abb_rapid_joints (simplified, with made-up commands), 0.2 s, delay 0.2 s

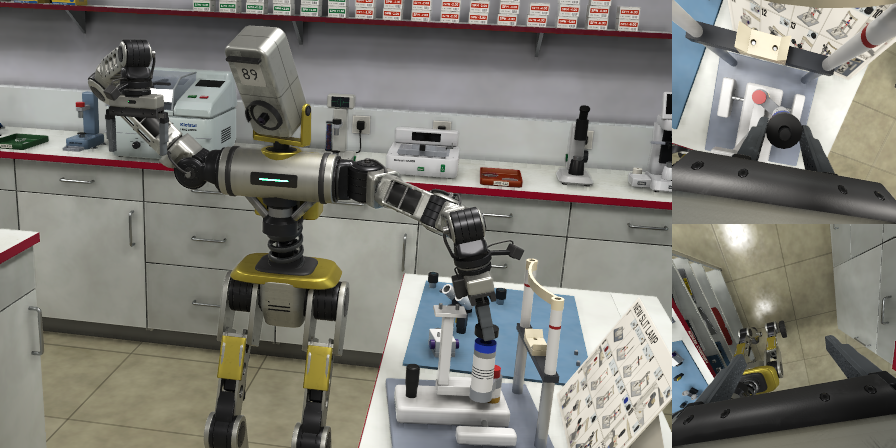R joints -5 132 43 103 -39 106 -140, 301 -269 483, 0 0 -100, 0 -100 0, 110. L joints 85 46 -62 43 -126 103 89, 539 529 236, -4 26 -96, 99 16 0, 44. Torso joints 415. Base. Camera 2003 475 846, -95 -16 -28, -18 98 4
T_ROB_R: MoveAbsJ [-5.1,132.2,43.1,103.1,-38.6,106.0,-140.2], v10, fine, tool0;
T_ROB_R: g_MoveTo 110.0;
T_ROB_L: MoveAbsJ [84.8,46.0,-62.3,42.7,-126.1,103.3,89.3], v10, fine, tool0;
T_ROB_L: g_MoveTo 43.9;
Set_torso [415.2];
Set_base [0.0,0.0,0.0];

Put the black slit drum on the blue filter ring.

T_ROB_L: MoveAbsJ [84.4,46.1,-62.3,42.9,-125.9,103.0,89.5], v10, fine, tool0;
T_ROB_L: g_MoveTo 33.9;
Set_base [0.1,0.0,0.0];
